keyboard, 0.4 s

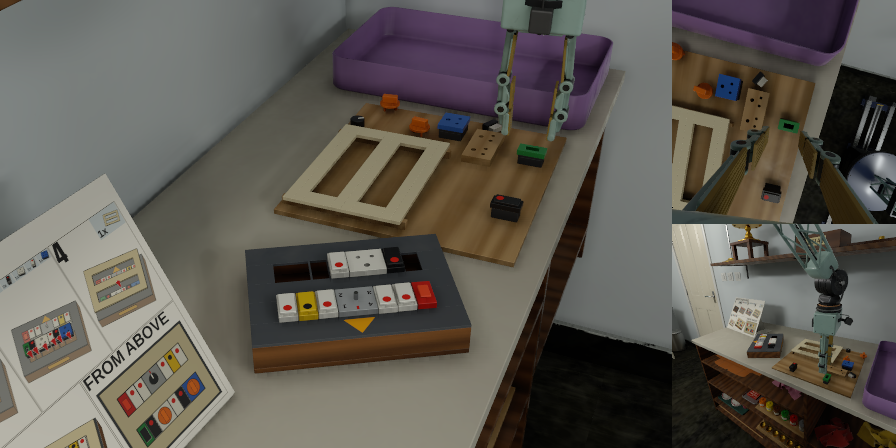R 306 664 1279, -1 100 -1, 96 1 -29, 59. Base. Camera 758, -1 56 83, 100 1 0

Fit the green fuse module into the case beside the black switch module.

> d12 f15 w13 e4
